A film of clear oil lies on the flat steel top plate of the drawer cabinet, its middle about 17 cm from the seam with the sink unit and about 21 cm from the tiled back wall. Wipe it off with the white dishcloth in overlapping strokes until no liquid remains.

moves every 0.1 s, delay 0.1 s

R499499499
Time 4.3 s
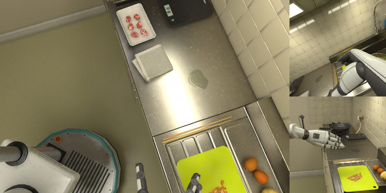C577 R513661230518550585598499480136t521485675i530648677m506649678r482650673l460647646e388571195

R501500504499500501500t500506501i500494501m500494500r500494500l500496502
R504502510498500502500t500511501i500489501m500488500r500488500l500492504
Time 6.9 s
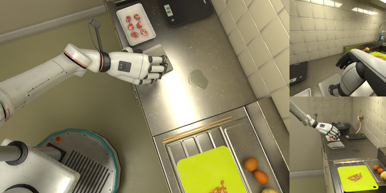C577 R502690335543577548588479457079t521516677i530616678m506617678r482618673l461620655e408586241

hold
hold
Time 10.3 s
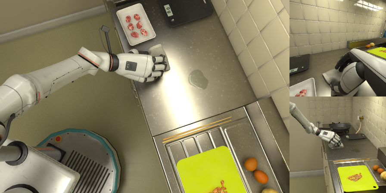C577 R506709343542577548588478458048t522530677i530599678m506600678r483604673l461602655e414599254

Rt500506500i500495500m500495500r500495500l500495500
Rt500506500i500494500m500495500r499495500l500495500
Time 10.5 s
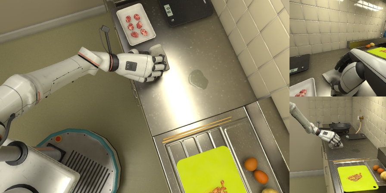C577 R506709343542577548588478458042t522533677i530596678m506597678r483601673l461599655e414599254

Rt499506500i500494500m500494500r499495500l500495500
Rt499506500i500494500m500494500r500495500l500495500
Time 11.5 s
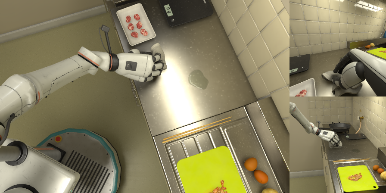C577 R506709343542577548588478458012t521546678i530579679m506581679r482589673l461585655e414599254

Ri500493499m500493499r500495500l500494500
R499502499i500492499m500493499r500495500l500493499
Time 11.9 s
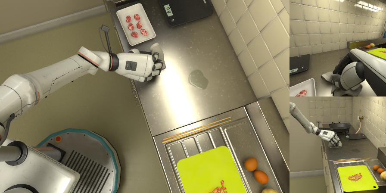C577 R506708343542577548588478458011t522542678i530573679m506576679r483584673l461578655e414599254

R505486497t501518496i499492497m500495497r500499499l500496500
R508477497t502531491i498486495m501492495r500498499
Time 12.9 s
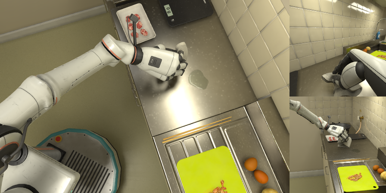C577 R532695338549576543580479444004t521547677i531571678m505575680r483581672l461573655e422601252

R523499495500506499500
R514499497r500499500
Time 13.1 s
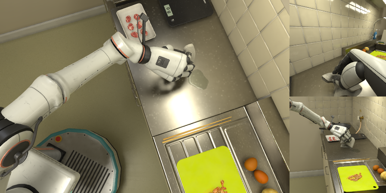C577 R539696336552576540577479440004t521548677i531571678m505575680r483581672l461573655e425605253

R506499498501501499500
Rr500498500
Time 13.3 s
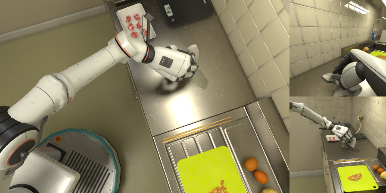C577 R542696336552576539576479439004t521548677i531571678m505575680r483580672l461573655e427607254

hold
hold
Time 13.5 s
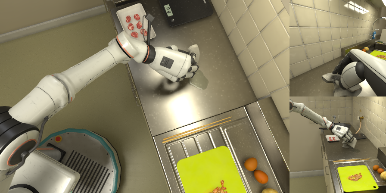C577 R542696336553575539576479439004t521548677i531571678m505575680r483580672l461573655e427607254

Rr500498499
hold
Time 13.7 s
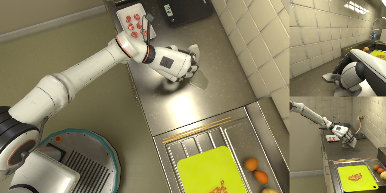C577 R542696336553575539576479439004t521548677i531571678m505575680r483579672l461573655e427607254

hold
R498498500
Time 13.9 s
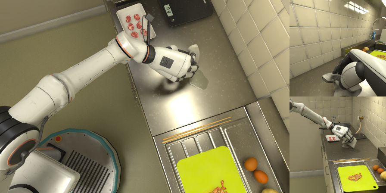C577 R542696336553575539576479439004t521548677i531571678m505575680r483578671l461573655e427607254

R498498500500501500500
R499499499
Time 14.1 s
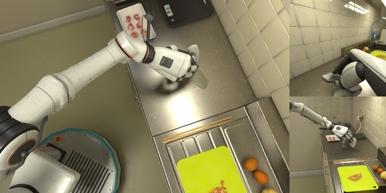C577 R541695336553575539576479439004t521548677i531571678m505575680r483578671l461573655e427607254

hold
R500499499500500500500
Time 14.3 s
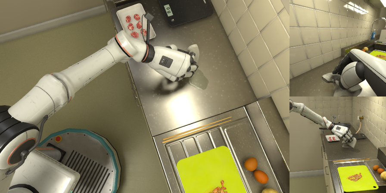C577 R541695336553575539576479438004t521548677i531571678m505575680r483578671l461573655e427607254

hold
R499500499
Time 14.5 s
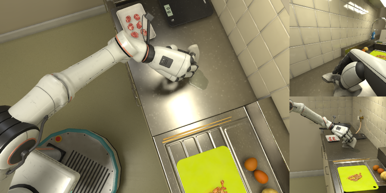C577 R542695336553575539576479438004t521548677i531571678m505575680r483578671l461573655e427607254

R499509499
R499519499
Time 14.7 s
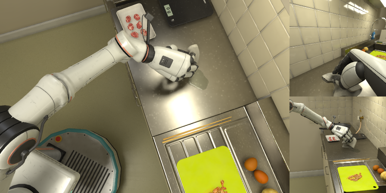C577 R541696336553575539576479438004t521548677i531571678m505575680r483578671l461573655e427607254

R499524499
R498522499
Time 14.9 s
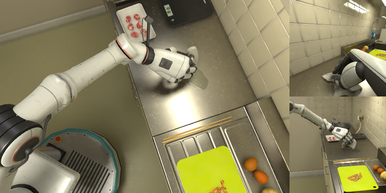C577 R541701336553575539576479438004t521548677i531571678m505575680r483578671l461573655e428609255

R498519498
R499514498
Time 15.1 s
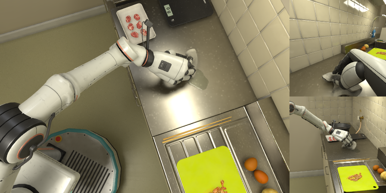C577 R541706336553575539576479438004t521548677i531571678m505575680r483578671l461573655e428611257

R502509492
R505504484
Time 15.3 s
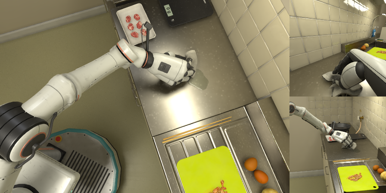C577 R541708336553575539576478438004t521548677i531571678m505575680r483577671l461573655e429613257

R509503470
R513503459
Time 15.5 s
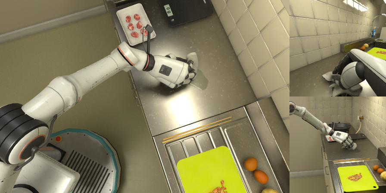C577 R542708332553575539576478438004t521548677i531571678m505575680r483577670l461573655e429612256

R516503452
R516504452
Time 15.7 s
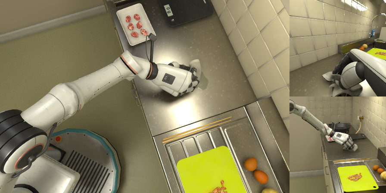C577 R546708323553575539576478438004t521548677i531571678m505575680r483577670l461573655e431608252

R515504461
R514503474
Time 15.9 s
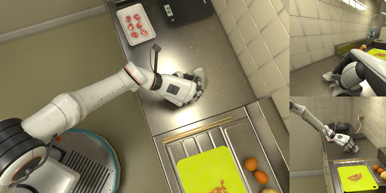C577 R549708313553575539576478438004t521548677i531571678m505575680r483576670l461573655e432605248

R509503493
R504503510
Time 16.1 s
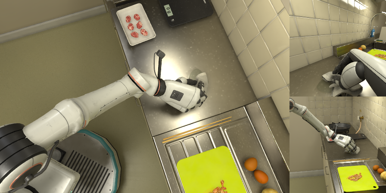C577 R552708310553575539576479438004t521548677i531571678m505575680r483576670l461573655e434604245

R496503528
R489503540r500501501
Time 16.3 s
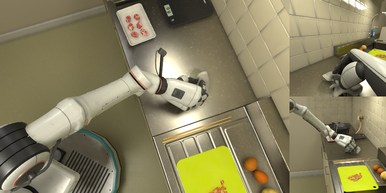C577 R552708313553576539576479438004t521548677i531571678m505575680r483577671l461573655e434605246

R485503546
R485503546
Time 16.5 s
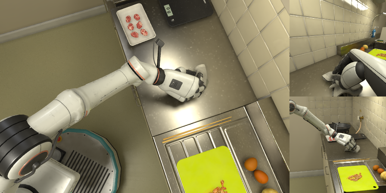C577 R550708322553576538576478438004t521548677i531571678m505575680r483578671l461573655e433608250

R490503539
R496503528
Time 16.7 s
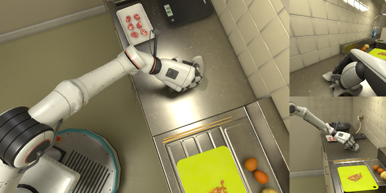C577 R547708332553576538575478438004t521548677i531571678m505575680r483578671l461573655e432613255

R504503510
R511503493
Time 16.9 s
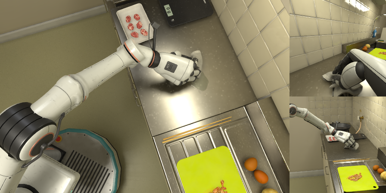C577 R547708337553576538575478438004t521548677i531571678m505575680r483578671l461573655e432616258

R516503474
R517503460r500501501
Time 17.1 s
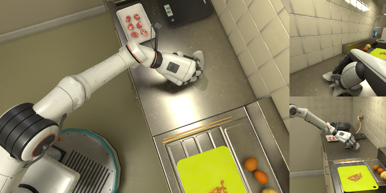C577 R550708334553576538575478438004t521548677i531571678m505575680r483577671l461573655e433617258

R517503452
R517503451
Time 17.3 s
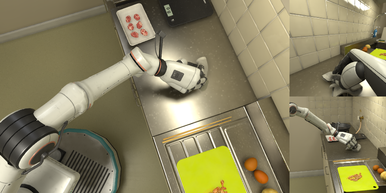C577 R553708326553575539576478438004t521548677i531571678m505575680r483577671l461573655e434614254

R516503462r499501501
R515503474
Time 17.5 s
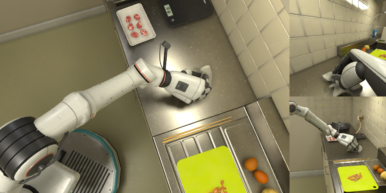C577 R557708316553575539576478438004t521548677i531571678m505575680r483576671l461573655e436610249

R510503493
R505503510r500501501
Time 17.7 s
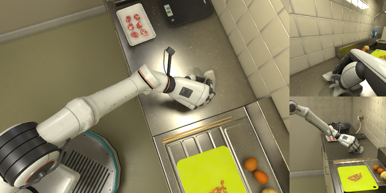C577 R560708312553575539576479438004t521548677i531571678m505575680r483576670l461573655e437609247

R497503528
R489503541
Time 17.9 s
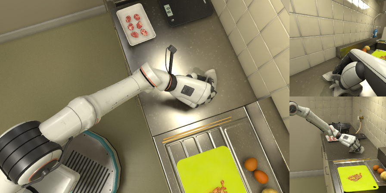C577 R561708316553576539576478438004t521548677i531571678m505575680r483577671l461573655e438610247

R485503547
R484503547
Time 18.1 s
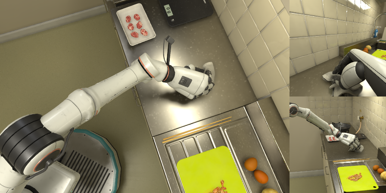C577 R558708325553576538576478438004t521548677i531571678m505575680r483577671l461573655e437614251

R489503538
R496503527
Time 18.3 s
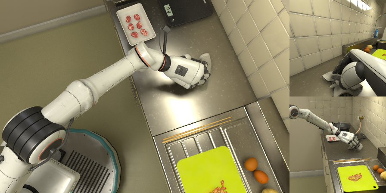C577 R555708335553576538575478438004t521548677i531571678m505575680r483577671l461573655e436619256

R504503510
R510503493
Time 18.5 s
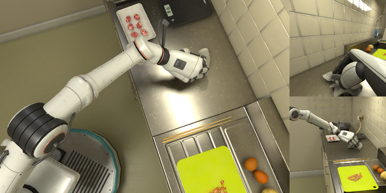C577 R555708339553576538575478438004t521548677i531571678m505575680r483577671l461573655e436623259

R514503475
R517503459r499501501
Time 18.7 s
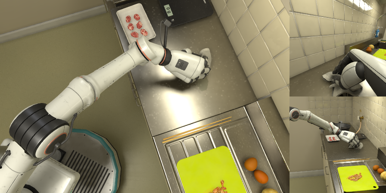C577 R558708337553576538575478438004t521548677i531571678m505575680r483575671l461573655e436624259

R517503452
R516503451
